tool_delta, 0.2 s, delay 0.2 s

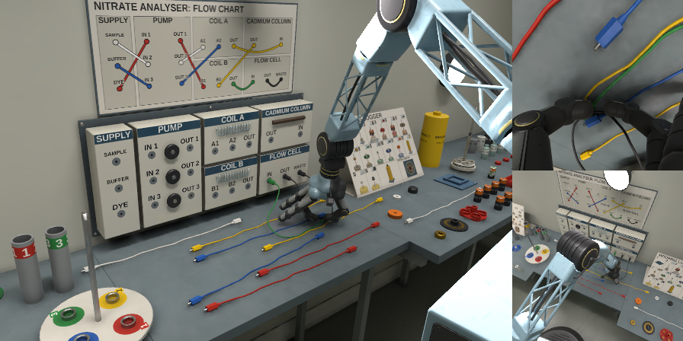R 230 640 1206, -3 98 18, -99 -5 10, 14, tips 0 -18 155, 30 125 157, 0 19 161, -30 125 157. Base. Camera 652, 1 37 93, 100 -3 0

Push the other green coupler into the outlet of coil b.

R493503460500501500508t500494507i500499500m500500500r500499500 B500500500
